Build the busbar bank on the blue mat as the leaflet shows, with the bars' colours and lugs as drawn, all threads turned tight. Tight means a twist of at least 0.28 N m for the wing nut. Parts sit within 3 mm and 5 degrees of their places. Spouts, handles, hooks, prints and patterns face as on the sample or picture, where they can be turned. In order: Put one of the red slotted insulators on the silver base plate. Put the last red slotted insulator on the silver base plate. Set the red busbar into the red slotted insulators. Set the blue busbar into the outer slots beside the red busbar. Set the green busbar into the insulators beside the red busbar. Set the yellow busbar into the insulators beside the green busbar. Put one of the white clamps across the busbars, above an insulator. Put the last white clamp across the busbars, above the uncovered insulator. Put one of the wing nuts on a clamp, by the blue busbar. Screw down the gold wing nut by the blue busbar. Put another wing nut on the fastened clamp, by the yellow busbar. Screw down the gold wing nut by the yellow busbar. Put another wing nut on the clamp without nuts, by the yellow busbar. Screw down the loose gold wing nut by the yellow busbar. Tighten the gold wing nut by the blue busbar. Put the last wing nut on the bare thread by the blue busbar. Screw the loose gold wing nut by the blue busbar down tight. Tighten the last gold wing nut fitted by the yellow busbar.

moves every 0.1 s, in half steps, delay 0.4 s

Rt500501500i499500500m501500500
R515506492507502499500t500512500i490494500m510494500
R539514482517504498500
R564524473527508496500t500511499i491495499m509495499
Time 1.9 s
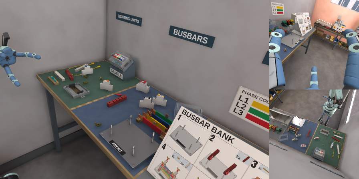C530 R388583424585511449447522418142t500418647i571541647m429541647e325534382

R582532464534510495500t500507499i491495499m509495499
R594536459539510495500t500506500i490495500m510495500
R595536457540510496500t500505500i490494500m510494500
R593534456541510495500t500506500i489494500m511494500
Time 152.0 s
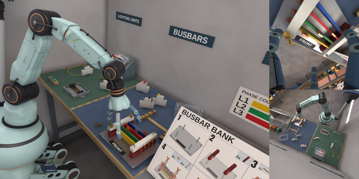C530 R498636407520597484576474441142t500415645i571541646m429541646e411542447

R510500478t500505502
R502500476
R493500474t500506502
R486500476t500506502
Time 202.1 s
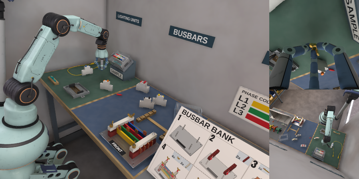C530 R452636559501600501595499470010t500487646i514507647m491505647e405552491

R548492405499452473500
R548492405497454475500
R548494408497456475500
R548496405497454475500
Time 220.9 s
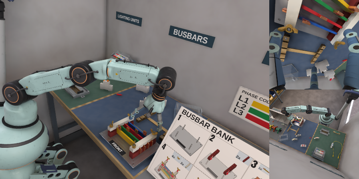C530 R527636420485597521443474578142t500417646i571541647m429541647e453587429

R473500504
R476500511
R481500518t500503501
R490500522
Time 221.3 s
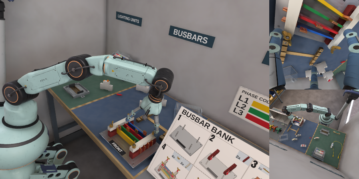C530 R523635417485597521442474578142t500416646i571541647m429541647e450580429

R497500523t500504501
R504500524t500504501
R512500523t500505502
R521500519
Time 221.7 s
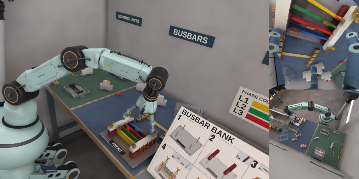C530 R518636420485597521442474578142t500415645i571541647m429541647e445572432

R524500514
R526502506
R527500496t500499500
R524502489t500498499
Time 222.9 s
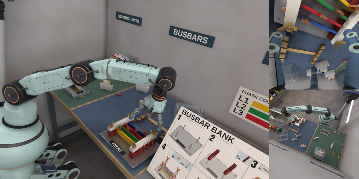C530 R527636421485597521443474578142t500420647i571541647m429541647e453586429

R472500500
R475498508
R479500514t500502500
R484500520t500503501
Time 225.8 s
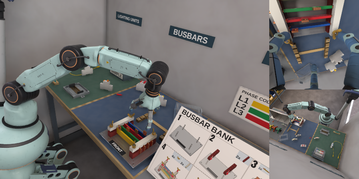C530 R524630419497597523496477597121t500431647i559534647m441534647e444571432

R523502475493586499500t500508500i491494500m510494500
R519502479494570501500t500508500i490494500m510494500
R514502486496550502500t500508500i490494500m510494500
R506502492497526500500t500508500i490494500m510494500
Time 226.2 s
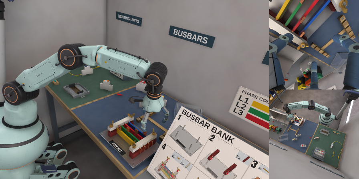C530 R530631413509598516562482576099t500439647i548528647m452528647e443569431

Rt500508500i489494500m511494500
Rt500511500i489494500m511494500
R500500500t500512499i489494499m511494499
Rt500512499i489494499m507496499
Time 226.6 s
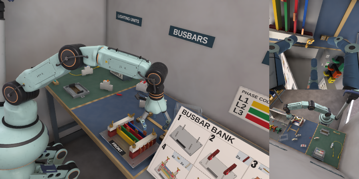C530 R534632408514599507590485541075t500448647i537521647m463521647e443570431

Rt500513500i495497500m505497500
Rt500512500i496497500m504498500
Rt500512500i497498500m504498500
Rt500505498i491495497m508495497
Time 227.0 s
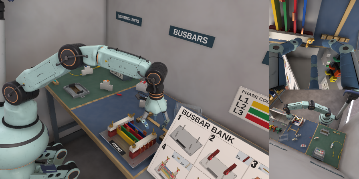C530 R534631408514599506590485540048t500461647i525514647m476514647e443569432

Rt500501500i499499500m501499500
Rt500507497i491495496m509495496
Rt500499501i503502501m498501501
Rt500504499i495497498m505497498
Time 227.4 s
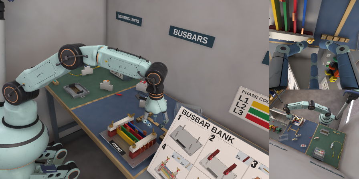C530 R534631408514599506590485540030t500476647i519511647m481511646e443569432

Rt500512495i485491491m516491491
Rt500500501i501501501m499501501
Rt500497502i507505503m493504503
hold
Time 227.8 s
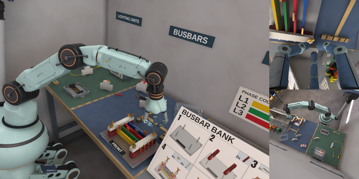C530 R534631408514599506590485540021t500479645i515508645m485508645e443569432

Rm493504503
Ri503501501
hold
hold
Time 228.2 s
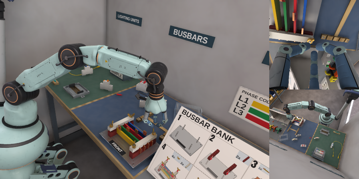C530 R534631408514599506590485540019t500480646i514508645m486508645e443569432

R505518507
R507534513
R505538509
R502532504
R500518500
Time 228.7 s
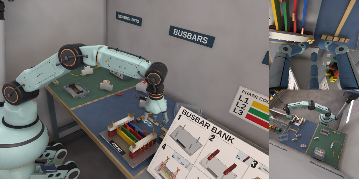C530 R534631408514599506590485540026t500479646i518510646m482511647e443569432

hold
hold
R500500500499504502500
R503500500499516502500
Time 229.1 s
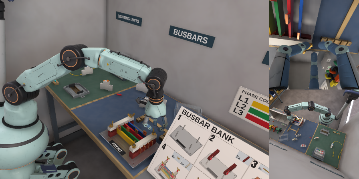C530 R535639410514599506590485540026t500479646i518510646m482511647e444571433

R507500501500530500500
R508500499500538500500
R508500499500538500500
R510500498500538500500
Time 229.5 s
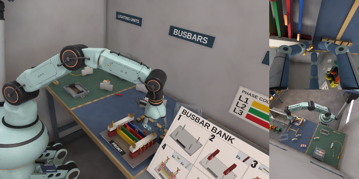C530 R535639410514599506591485539026t500479646i518510646m482511647e444571433

R510500498500538500500
R511502499498538499500
R511502496498538499500t500505499
R511502496500538500500
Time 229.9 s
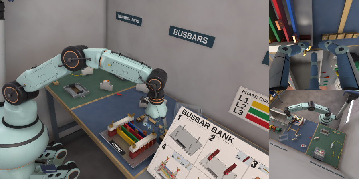C530 R536639410514599502598486514027t500478647i518510646m482511647e445572433

R511504496501536498500t500509498
R509504495500536497500t500510497
R509504495498538499500t500512497
R509504495498538499500t500513496
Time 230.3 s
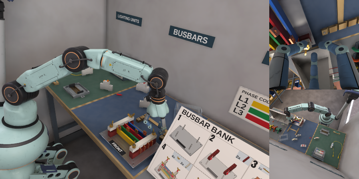C530 R538639409514599497598486486030t500473648i518510646m482511647e446573434

R508504493498538499500t500514496
R508504491500538497500t500515495
R509504492500538497500t500516495
R508504491498538499500t500516494
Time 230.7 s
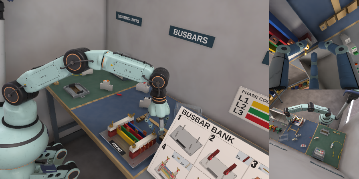C530 R539639407513599493590486459030t500473648i518510646m482511647e448575434

R509504489498538499500t500517494
R509504489498538499500t500518493
R507504488500540497500t500519493
R506504487500540497500t500520492
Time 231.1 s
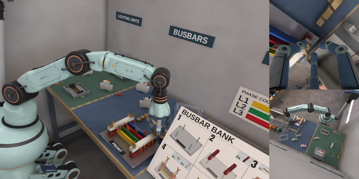C530 R538639406510599490575485435029t500474648i518510646m482511647e449577434

R506504487497538497500t500520492
R507504485497538497500t500521491
R505504484498540499500t500522491
R505504484498540499500t500523490
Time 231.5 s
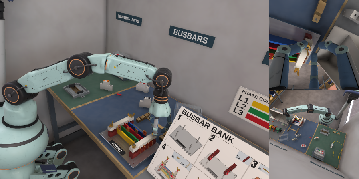C530 R538639405507599487553486416029t500474648i518510646m482511647e450580433

R505504484497536497500
R505504484497524497500t500524489
Rt500525489
Rt500525488
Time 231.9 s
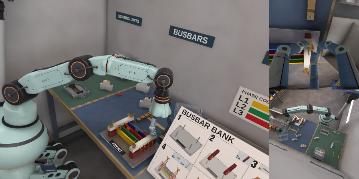C530 R537639404502599486527485405029t500474648i518510646m482511647e452583433

R508502483t500526488
hold
R507502485t500525488i502501500m498501500
R501502493
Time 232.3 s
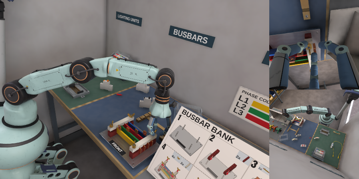C530 R537639404500599485511485402028t500475648i518510646m482511647e453585432

R494500501498500499500t500524487
R487482494498486499500t500522488
R478464482498468499500
R462468467498438499500t500515492m498498500
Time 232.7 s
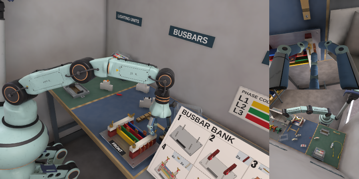C530 R537639404500599485511485402028t500476647i518510646m481511647e453585432

R446490462500410500500t500491505
R437498460502396501500t500481510
R439498458502396501500t500481509
R441500458502394501500t500488505
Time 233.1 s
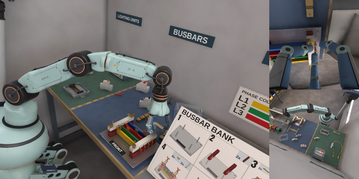C530 R534636403503599485522484404018t500495638i520511646m480512647e448576434

R445500460500398500500
R454500468500418500500
R466500478500442500500
R483502489502468501500
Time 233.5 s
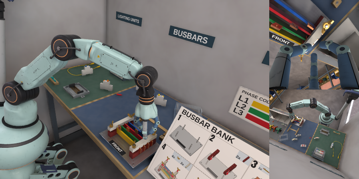C530 R521635395512599491581485443027t500482645i520511646m480511647e435560433

hold
R500500500
hold
R502500501t500501500i499500500m501500500
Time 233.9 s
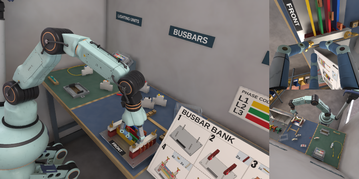C530 R511635388516599500599484501030t500477647i520511646m480511647e428555430

R510508503499502502500t500507498i492496497m508496497
R516516505496502502500t500501500i499500500m501500500
R512522504t500509496i490494495m511494495
R503522503500500500500t500498501i502501502m498501502
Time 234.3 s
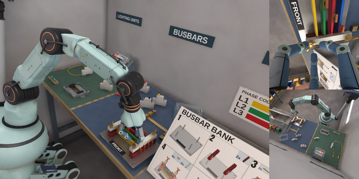C530 R511635388515599501599484506030t500477647i520511646m480511647e428555430

R500514500m498501501
Ri505503503
R500500500
hold
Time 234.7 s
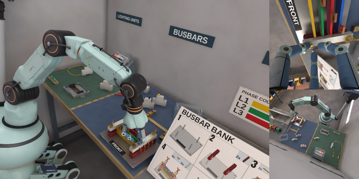C530 R513638389514599500599486505017t500483645i514508644m486508644e431557430

R500500500500504500500
R504500498500516500500
R507500498500530500500
R508500496500536500500
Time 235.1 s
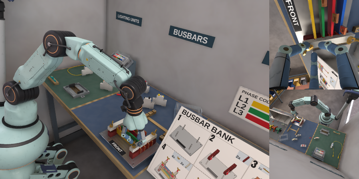C530 R513640389515599500599485505025t500479647i518510647m482510646e431557429

R508500496500538500500
R508500493498538499500
R508500493498538499500
R508500493500538500500t500503499
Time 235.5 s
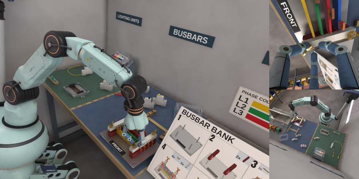C530 R514640388514599498598486490026t500479647i518510647m482510646e431557430

R509502492500538500500
R509502492498536499500t500506498
R509502492498538499500t500508498
R509504492500538497500t500511497
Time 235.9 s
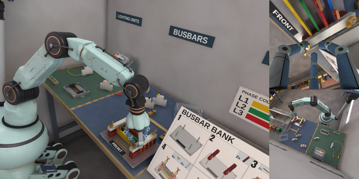C530 R515639387513599493591485461028t500475648i518510647m482510646e432558430

R509504492500538497500t500513496
R508504491498538499500t500514496
R508504491497538497500t500516495
R509504489497538497500t500517494
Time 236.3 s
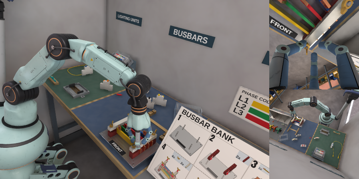C530 R515639385510599490577486437031t500472649i518510647m482510646e434560430

R507504488498538499500t500518494
R507504488500540497500t500519493
R506502487498538496500t500520493
R506502487497538497500t500521492
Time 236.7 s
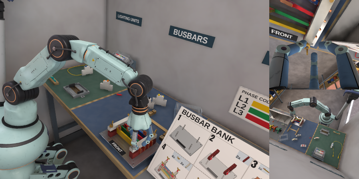C530 R515639384507599487556485418030t500472649i518510647m482510646e435561429

R507504485497540497500t500522492
R505502484497540497500t500522491
R504502483497538497500t500523491
R502504481497538497500t500524490
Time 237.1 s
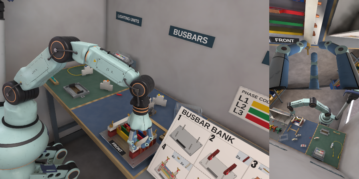C530 R514639383503599486531485406030t500473648i518510647m482510646e436562429

R502502481497540497500
R501502480497540497500t500525489
R502504478497540497500t500526488
R499502479497540500500t500527488
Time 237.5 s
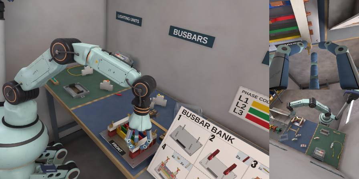C530 R513639383499599485503485401029t500474648i518510647m482510646e438564428

R498502478497540500500t500527488
R498502478496542499500t500528487
R496502476496542499500t500529487
R494502475496542499500t500529486m498499501
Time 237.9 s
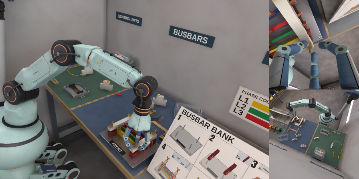C530 R512639383495599486475485404029t500474648i518510647m482511646e439565427

R492502475496542499500t500530486
R492502475496540499500t500530485m497498501
R490502474496542499500t500531485m497497501
R487502474497542500500t500531484m496496500
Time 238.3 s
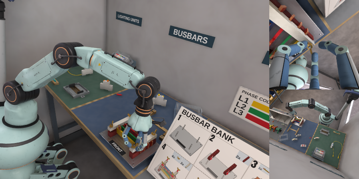C530 R511639383490599487449484416028t500475648i518510647m483512646e440567426

R501502493500492500500m496495500
hold
Rm500495499
Rm502493499
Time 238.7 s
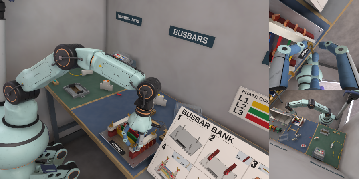C530 R510639383487599490427484434029t500475648i518510647m482513647e441568425

Rm503493499
R494498485m504492499
R494498488t500518488i506504500m498496498
R498498496t500506491i515509500m487501498
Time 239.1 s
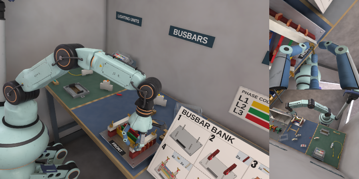C530 R511640384488599490432485428028t500481646i518510647m478513648e441568426

R500492503t500503492i514508500m485502497
R497470503499500494500t500499494m488505498
R495448503497498487500t500495498m496506500
R489440504495498478500t500484506m501504501
R482438503494498469500t500483508
R478438502492498465500t500486507m502501501
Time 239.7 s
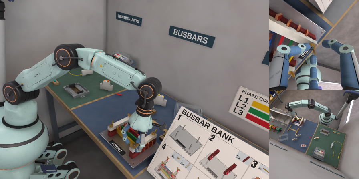C530 R511639384488599489432484429040t500482641i529517647m470513646e441568426

R479442504492498465500
R478444505492498465500t500497501
R478446505492496465500
R476444504492496465500
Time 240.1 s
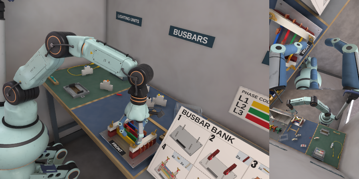C530 R509627385504599486431493428055t500470644i533519647m466518646e430556432

R478448502492498468500
R482460503494498475500
R489472504495498483500
R496488502496500492500
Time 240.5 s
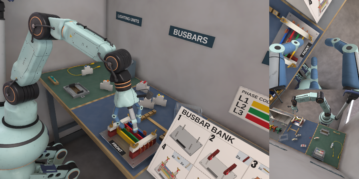C530 R505615386530593481432507427059t500463647i533519647m467519647e413543441

hold
R501500498
hold
hold
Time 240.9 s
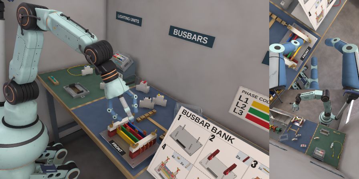C530 R502605387548584477436516425059t500462647i533519647m467519647e400538447

hold
hold
hold
hold
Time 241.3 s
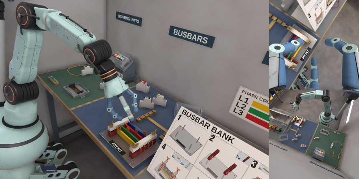C530 R502605386549584476436516425059t500462647i533519647m467519647e400537448

hold
hold
hold
hold
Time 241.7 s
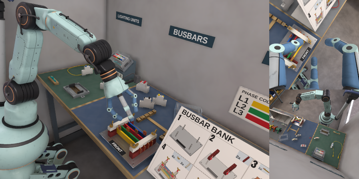C530 R502605386549584476436516425059t500462647i533519647m467519647e400537448

hold
hold
hold
hold
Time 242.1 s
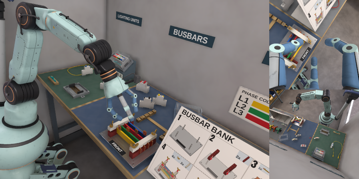C530 R502605386549584476436516425059t500462647i533519647m467519647e400537448

done
